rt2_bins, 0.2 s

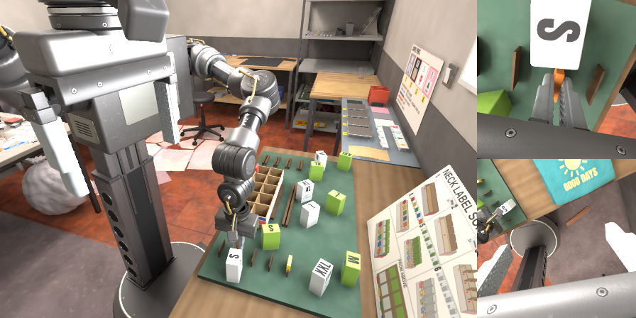R 520 -362 513, 0 0 -100, 0 -100 0, 110. L 471 -77 52, 0 0 -100, -98 -21 0, 8. Base. Camera 746 -505 648, -46 73 -51, 85 52 -1

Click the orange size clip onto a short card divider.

0 128 128 128 128 128 128 0 128 128 131 128 128 128 255 128 128 128
